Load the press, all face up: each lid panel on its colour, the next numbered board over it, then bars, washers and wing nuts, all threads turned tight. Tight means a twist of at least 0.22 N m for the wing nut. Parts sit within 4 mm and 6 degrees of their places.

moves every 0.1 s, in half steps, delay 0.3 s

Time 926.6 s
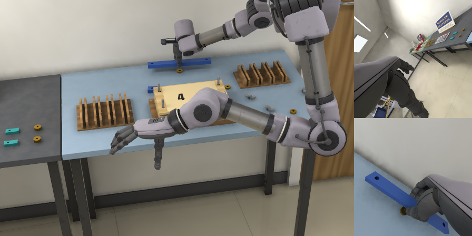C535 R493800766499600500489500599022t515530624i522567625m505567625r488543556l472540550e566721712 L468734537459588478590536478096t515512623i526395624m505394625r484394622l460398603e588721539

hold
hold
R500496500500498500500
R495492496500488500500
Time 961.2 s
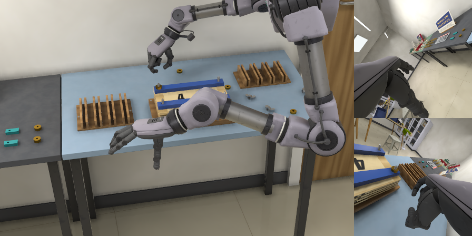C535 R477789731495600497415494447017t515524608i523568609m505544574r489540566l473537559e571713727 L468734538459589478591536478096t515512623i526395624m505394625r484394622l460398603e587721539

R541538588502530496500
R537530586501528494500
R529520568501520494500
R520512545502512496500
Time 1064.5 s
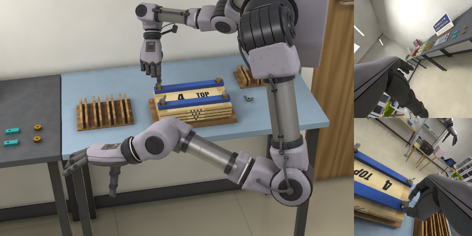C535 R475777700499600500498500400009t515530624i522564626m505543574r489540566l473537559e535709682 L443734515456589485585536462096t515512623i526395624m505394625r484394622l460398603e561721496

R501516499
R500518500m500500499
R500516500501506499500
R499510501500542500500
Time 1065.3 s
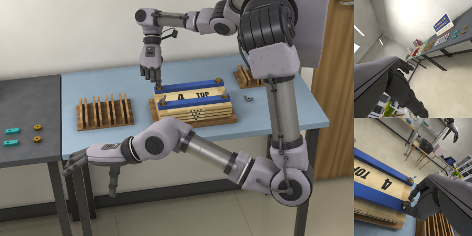C535 R474781699499600500488500401006t514532624i522562626m505543574r489540566l473537559e537710681 L443734515456589485585536462096t515512623i526395624m505394625r484394622l460398603e561721496

R503500503499604501500
R503500503500602503500
R503500500501600501500i500497499
R503498500501602501500
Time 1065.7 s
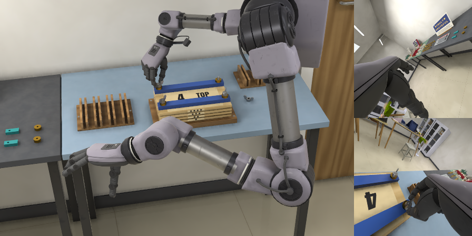C535 R475782700501600500430501428007t514531624i522563626m505543574r489540566l473537559e561714683 L443734515456589485585536462096t515512623i526395624m505394625r484394622l460398603e561721496

R503500500501604501500t503501500
R504500499501602501500i500497499
R504498499501604501500t503501499
R503498497501602501500i500496499
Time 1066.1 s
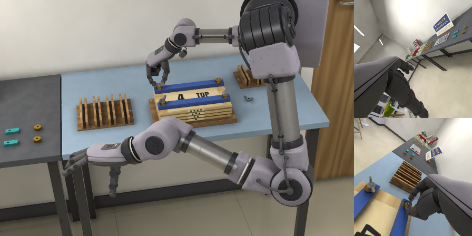C535 R476782700501600499400501507007t514531625i522563626m505543574r489540566l473537559e574719672 L443734515456589485585536462096t515512623i526395624m505394625r484394622l460398603e561721496

R503500497501602499500t504501499
R501498499501602499500i500495499
R501498496501604499500t503501500i500496499
R501498496501604499500t502506499i500494498m500500499r500500499l500500499
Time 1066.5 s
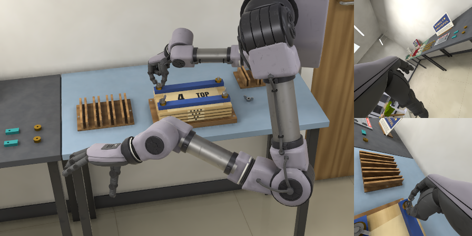C535 R476782700499600499433501574007t514531624i522563626m505543574r489540566l473537559e570726655 L443734515456589485585536462096t515512623i526395624m505394625r484394622l460398603e561721497

R501498496501602499500t502509498i499492497m500500497r500500497l500500497
R501498496500604497500
R501498496500604497500t503507498m500500497r500500497
R500498494500602497500m500500497r500500497l500500498
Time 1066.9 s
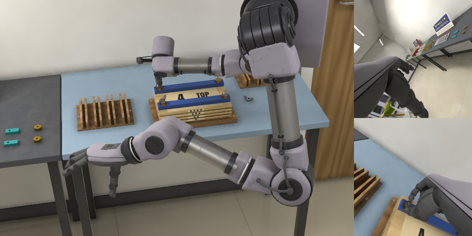C535 R477782700499600499503501600007t513531624i522563626m505543574r489540566l473537559e553726646 L443734515456588485585536462096t515512623i526395624m505394625r484394622l460398603e561721497

R503498494500594497500
R507498490497562497500m500500497r500500497l500500498
R507498490497524497500i500495499m500500497r500501497l500500498
Rt517499503i500497499m500500497l500501498
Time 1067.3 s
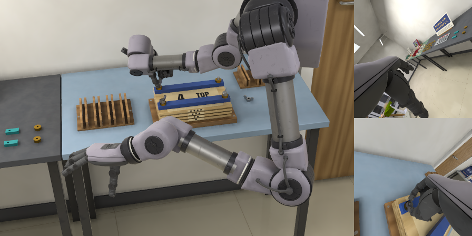C535 R476782700498600500571501571003t504534622i522562625m505544570r489540562l473537556e532720648 L443734515456588485585536463096t515512623i526395624m505394625r484394622l460398603e561721497

Rt517498503i500498499m500501498r500502499
R510500487499506499500t514498503i500499499m500501500r500501501l500501500
R510500487499492499500t513496503i500500499m500500503r500500503l500500502
R510500487499472499500t513493503i500503500m500500506r500499505l500499504
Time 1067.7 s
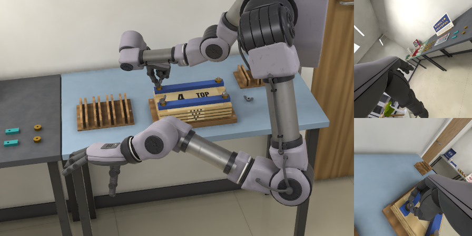C535 R475782700499600500586501552000t499538620i522560625m505544567r489540559l473538554e526717651 L443734516456589485585536463096t515512623i526395624m505394625r484394622l460398603e561721496

R510500490499446499500t512491503i501505500m500500506r500499506l500499505
R510496493500426497500t511491503m500500506r500499505l500500504
R511484497500430497500t510491503i501505501l500500503
R513470501497442494500t509498502i500502501
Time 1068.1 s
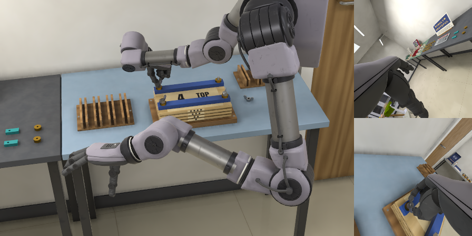C535 R475781700499600500579501562001t501537621i522561625m505544569r489541561l473538555e529719650 L443734515456589485585536463096t515512623i526395624m505394625r484394622l460398603e561721496

R524460504490444487500t505508499i499493498m500500499l500500499
R533458504483438478500t502514497i499488496m500500497r500500497l500500497
R538464504478428471500t501513497i499489497
R541476498477422469500t499496501i500504502m500500501r500500501l500500501
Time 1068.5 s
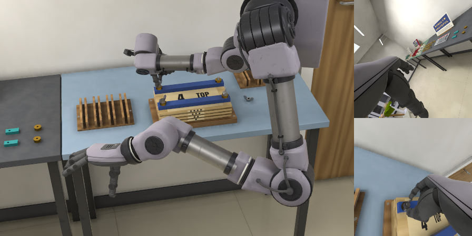C535 R477779699501600498543501590012t512528624i522567626m505544574r489540566l473538559e543724646 L443734515456589485585536462096t515512623i526395624m505394625r484394622l460398603e561721496

R544490492474416469500t499494501i500506502
R542502488471414469500t499491502i500505502
R535514487470414473500t500496501l500500501
R530524487469416478500
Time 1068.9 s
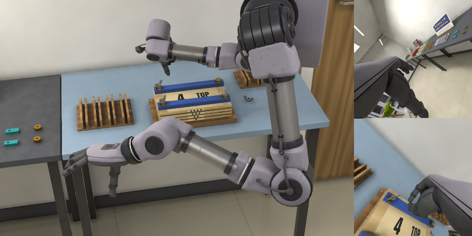C535 R486771699525596490488513598000t516540622i521556624m505544572r489540564l473538557e554726651 L443734515456589485585536462096t515512623i526395624m505394625r484394622l460398603e561721496

R525526488466416481500
R518524490462416485500
R515518493459416488500
R514512494457416492500
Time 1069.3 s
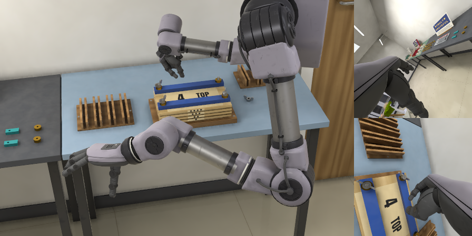C535 R495773697550586495437541566006t515531624i522561626m505544574r489540566l473538559e563725657 L443734515456589485585536462096t515512623i526395624m505394625r484394622l460398603e561721496

R518504493459416496500
R525498488460414500500
R537492485462414505500
R547486484463414509500
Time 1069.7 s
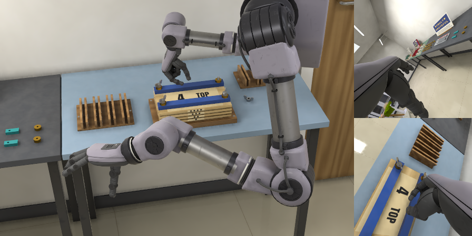C535 R500777695559581506419558503006t515531625i522561626m505544574r489540566l473538559e566722667 L443734515456589485585536462096t515512623i526395624m505394625r484394622l460398603e561721496

R555478481466416512500
R562474477466416514500
R570476477463414517500
R576484477463418520500
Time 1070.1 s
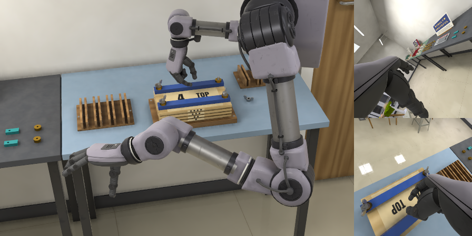C535 R507776693548586518438548437006t515531625i522561626m505544574r489540566l473538559e573717677 L443734515456589485585536462096t515512623i526395624m505394625r484394622l460398603e561721496

R580502475462420524500
R580522478462428527500
R563526484469448523500
R545522491480466517500
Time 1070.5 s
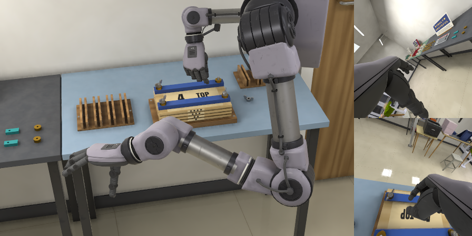C535 R518771688526595519480525405006t515531625i522561626m505544574r489540566l473538559e587705690 L443734515456589485585536462096t515512623i526395624m505394625r484394622l460398603e561721496

R523514497490482510500
hold
hold
hold
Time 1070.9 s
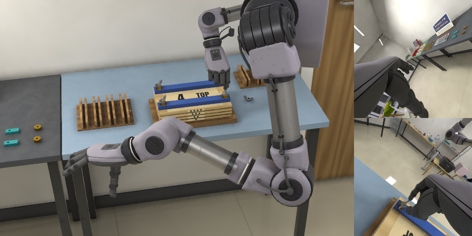C535 R534776683501600501527501404006t515531625i522561626m505544574r489540566l473538559e596696695 L443734515456589485585536462096t515512623i526395624m505394625r484394622l460398603e561721496

R500512500500502497500
R499522499
R499524496
R501520499501506499500
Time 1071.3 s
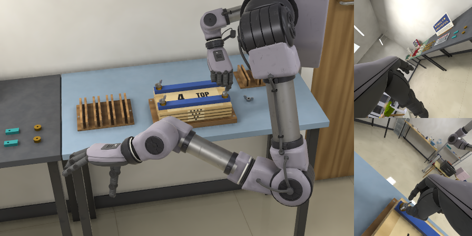C535 R535777683499600500530500404006t515531625i522561626m505544574r489540566l473538559e597696695 L443734515456589485585536462096t515512623i526395624m505394625r484394622l460398603e561721496

R500510503501540499500
R499504504501576501500
R501500504501592501500
R500500503500594500500
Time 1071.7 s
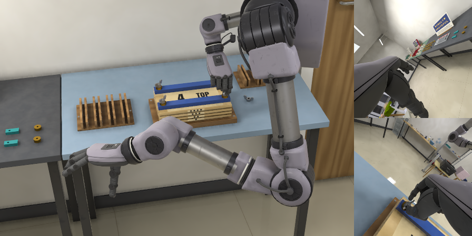C535 R535781682501600500527500404006t515531625i522561626m505544574r489540566l473538559e596701691 L443734515456589485585536462096t515512623i526395624m505394625r484394622l460398603e561721496

R499500504500596500500
R500500506501596501500t505501500
R501500504501592501500
R500500503500586503500t506501500
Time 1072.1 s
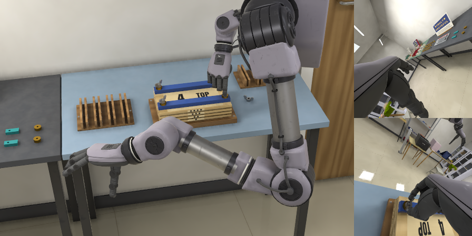C535 R535782683501600501474501403008t512531624i522563626m505544574r489540566l473538559e603685700 L443734515456589485585536462096t515512623i526395624m505394625r484394622l460398603e561721496

R501500501500582503500i500497499
R501500501503578503500t506501500i500497499
R501500501501578501500
R504500501501584501500i500496499
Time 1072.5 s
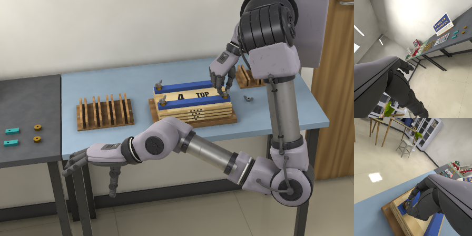C535 R535782684502600500418502442007t512531624i522563626m505544574r489540566l473538559e614679697 L443734515456589485585536462096t515512623i526395624m505394625r484394622l460398603e561721496

R503500500503586500500t507502499
R504500499503592500500
R504500499503596500500t507502500
R504500499503596500500i500495499
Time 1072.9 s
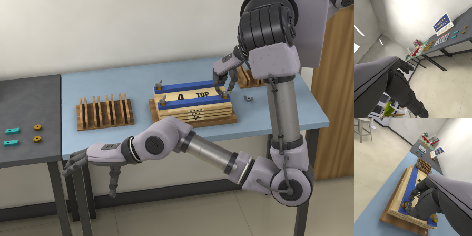C535 R535782684501600499400501505008t513531624i522563626m505544574r489540566l473538559e626688676 L443734515456589485585536462096t515512623i526395624m505394625r484394622l460398603e561721496

R504498499503596500500t504503500
R503500497501596499500t502507498i499491497m500500497r500500497l500500498
R503500497501596499500t502506499i499493498
R504500499501596499500t503504499i499495498m500500497r500500497l500500497
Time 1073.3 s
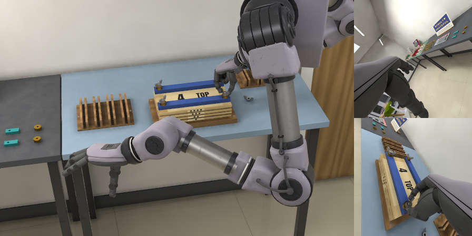C535 R536782684500600499421501561007t513531624i522563626m505544574r489540566l473538559e626700652 L443734515456589485585536462096t515512623i526395624m505394625r484394622l460398603e561721497

R506500497500596497500t505503500i500496499m500500497r500501498
R506498497500596497500t505502500i500497499m500500498l500501499
R504498496500598497500m500499500
R504500496500596497500t505502500
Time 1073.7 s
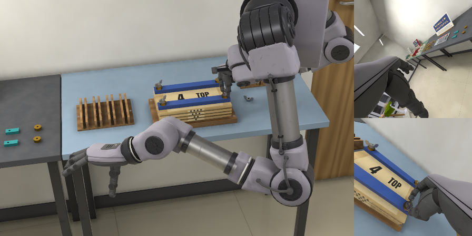C535 R536782683500600500490500599006t510532624i522562626m505544571r489540563l473538557e614712634 L443734515456588485585536462096t515512623i526395624m505394625r484394622l460398603e561721497

R506500494500588497500t507501500m500500502r500499501l500500501
R510498493500558497500i500498500
Ri500499500r500499502
R511500489497510497500m500500501l500499501
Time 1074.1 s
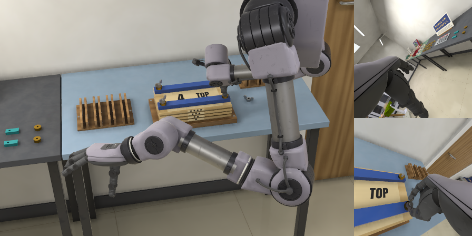C535 R535782683499600500557500582005t502532623i522562625m505543570r489541562l473538556e597722633 L443734515456588485585536463096t515512623i526395624m505394625r484394622l460398603e561721497

Rm500500501
R511500489497506497500t516499503m500500501
R513500490499494499500t515498503i500502500m500500501r500500501l500500501
R513500490499480499500t515496503i500504500m500500502
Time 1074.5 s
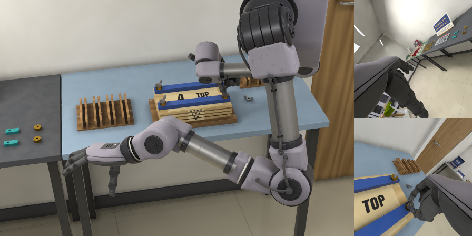C535 R535782684499600501573500568003t497533621i522560625m505544571r489540564l473538557e592724636 L443734516456589485585536463096t515512623i526395624m505394625r484394622l460398603e561721496

R513500493497458497500t514495502i500505500r500500502l500500501
R511500494499438499500t513495502i500505500l500500501
R511492497500436500500t512495502i500505501
R508480500500444500500t511495501i501505501
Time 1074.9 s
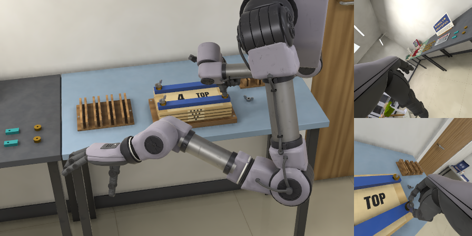C535 R535782684500600501566500575005t499533622i522561625m505544573r489540565l473538558e594723634 L443734515456589485585536462096t515512623i526395624m505394625r484394622l460398603e561721496

R507460501501464499500t511496501
R504446501500482500500t510498500i500502500
R499452499t502501500i500499500
R497464500t496502500
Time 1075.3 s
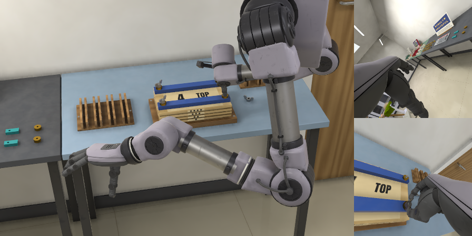C535 R536780683500600500527500596013t512527624i522566626m505544574r489540566l473538559e605718631 L443734515456589485585536462096t515512623i526395624m505394625r484394622l460398603e561721496

R500480500i500498500
hold
hold
R499500501t499500500
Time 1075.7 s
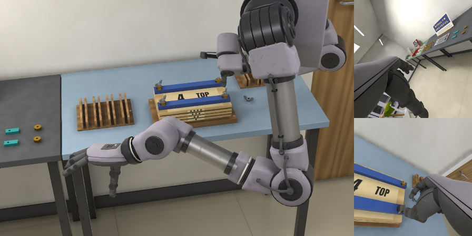C535 R536770683500600500519500598014t518526624i522567626m505544574r489540566l473538559e609716632 L443734515456589485585536462096t515512623i526395624m505394625r484394622l460398603e561721496

B499500499
B492497495
B480491487
B466485478
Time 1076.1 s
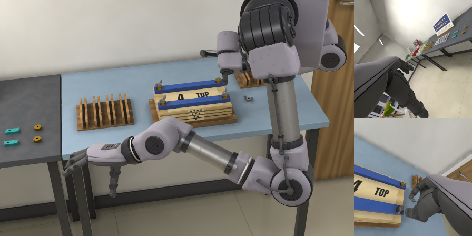C535 R536769683500600500519500598013t515527624i522566626m505544574r489540566l473538559e609716632 L443734515456589485585536462096t515512623i526395624m505394625r484394622l460398603e561721496

B455481470
B450478466
B449478466
B453480469
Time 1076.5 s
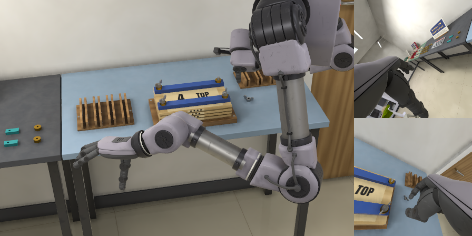C535 R548769686500600500523500597013t515527625i522566626m505544574r489540566l473538559e619716632 L449734522455589487584536459096t515512623i526395624m505394625r484394622l460398603e566721499

B461484474
B473488481
B487494491
hold
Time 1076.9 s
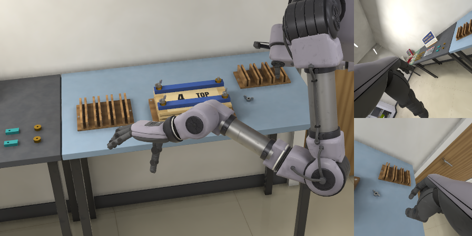C535 R587769692500600500533500594013t515527624i522566626m505544574r489540566l473538559e648716631 L470734540454589492579536450096t515512623i526395624m505394625r484394622l460398603e581721504

hold
hold
hold
hold
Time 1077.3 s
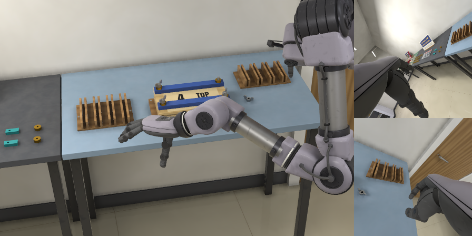C535 R595769693500600500536500593013t515527624i522566626m505544574r489540566l473538559e658716630 L474734544454588493578536448096t515512623i526395624m505394625r484394622l460398603e587721505

hold
R485512507500504500500t500498500i500502500
R470530516500508500500t500497500i500503500
R447548524500514500500
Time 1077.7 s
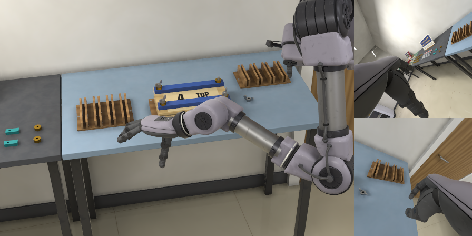C535 R595769693500600500536500593013t515527624i522566626m505544574r489540566l473538559e657716630 L474734544454589493578536448096t515512623i526395624m505394625r484394622l460398603e586721505

R432564531502520501500
R422570536502522501500
R418572538500522500500
R418568538500522500500
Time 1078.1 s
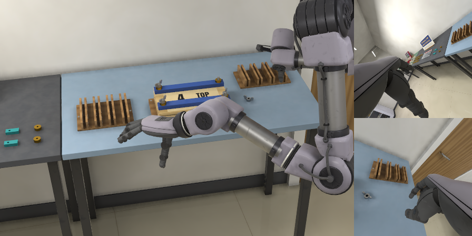C535 R586777697500600500543500590017t515524625i522568626m505544574r489540566l473538559e649720633 L474734544454589493578536448096t515512623i526395624m505394625r484394622l460398603e586721505

R425562536500522500500
R440550527500518500500
R461532517500510500500
R483518508500506500500
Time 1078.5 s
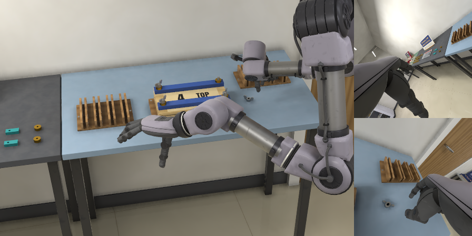C535 R568793705500600500558500581017t515524625i522569626m505544574r489540566l473538559e625727642 L474734544454589493578536448096t515512623i526395624m505394625r484394622l460398603e587721505

hold
hold
hold
hold
